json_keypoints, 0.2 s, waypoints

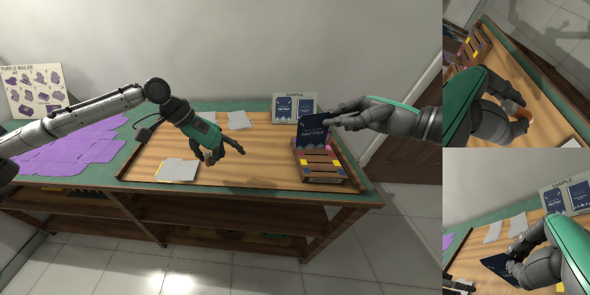R 561 -96 984, -12 92 -36, 99 12 -1, 0, tips 15 39 123, 24 49 125, 6 50 125, -10 42 56, -22 41 51. L 473 183 873, 14 13 -98, -2 99 13, 12, tips 16 -32 124, 21 -59 127, 4 -58 126, -24 -139 101, -20 -37 55. Base. Head 18 29. Camera 191 28 1203, 69 27 -67, 30 -95 -7
{"right": {"points": [574.7, -206.9, 1027.9, 550.7, -97.1, 984.5, 570.6, -94.7, 984.3], "thumb": [14.8, 39.0, 122.5], "index": [23.6, 48.7, 124.9], "middle": [5.9, 49.9, 124.5], "ring": [-10.4, 42.5, 56.1], "little": [-21.9, 41.3, 51.0]}, "left": {"points": [455.4, 167.7, 990.3, 472.3, 199.1, 874.6, 473.1, 167.5, 870.5], "thumb": [15.5, -31.5, 123.9], "index": [21.1, -59.1, 126.9], "middle": [4.0, -57.6, 125.7], "ring": [-23.8, -139.4, 101.3], "little": [-20.4, -37.3, 54.7]}, "base": [0.0, 0.0, 0.000], "head": [0.315, 0.511]}

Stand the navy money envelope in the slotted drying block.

{"right": {"points": [583.3, -253.5, 1010.5, 559.5, -143.7, 967.1, 579.3, -141.3, 966.8], "thumb": [19.8, 72.1, 104.5], "index": [17.5, 29.1, 114.1], "middle": [4.0, 28.0, 108.6], "ring": [-10.6, 42.7, 55.9], "little": [-21.5, 41.3, 50.9]}, "left": {"points": [452.2, 166.6, 986.7, 474.9, 184.3, 869.8, 475.4, 164.3, 868.6], "thumb": [16.5, -42.9, 120.7], "index": [20.6, -50.7, 123.9], "middle": [4.1, -52.9, 123.3], "ring": [-23.4, -139.5, 101.0], "little": [-20.2, -36.7, 55.3]}}
